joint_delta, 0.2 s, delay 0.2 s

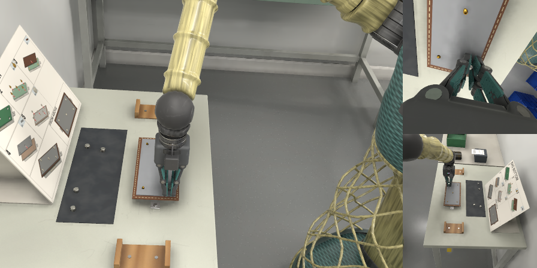R joints 119 29 37 101 113 51 -13, 756 -178 48, 1 1 -100, -90 43 -1, 7. Torso joints 636. Base. Camera 1141 586 918, -40 -66 -63, -89 45 9

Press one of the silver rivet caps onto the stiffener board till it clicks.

R501503503500506506495515 B500500500
